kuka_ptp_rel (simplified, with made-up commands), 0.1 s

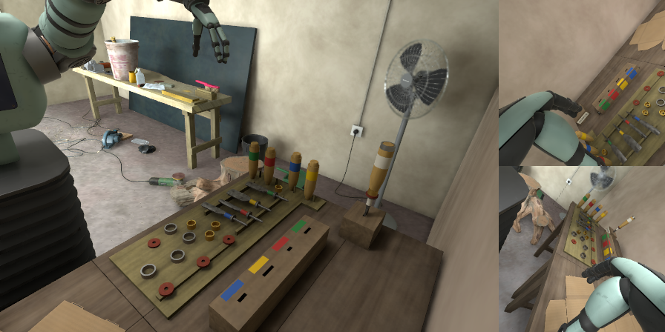R joints 44 70 -35 138 102 -76 23, 346 -143 185, 1 -1 -100, 34 94 -1, 81, tips 13 -10 103, 18 89 104, 3 90 105. L joints 122 17 87 123 38 141 14, 322 458 391, 0 0 -100, -100 0 0, 81, tips 13 10 103, 18 -89 104, 3 -89 105. Torso joints 252. Base. Camera 893 -4 491, -59 65 -48, 72 69 5

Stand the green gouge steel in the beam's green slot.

R: PTP_REL {A1 0.42, A2 -0.31, A3 -0.32, A4 -0.04, A5 -0.13, A6 -0.30, A7 0.46}
L: PTP_REL {A1 -0.16, A2 0.35, A3 0.18, A4 -0.29, A5 0.16, A6 0.03, A7 -0.04}
SET_base({forward 1.0, left 5.6, turn_left 0.06})
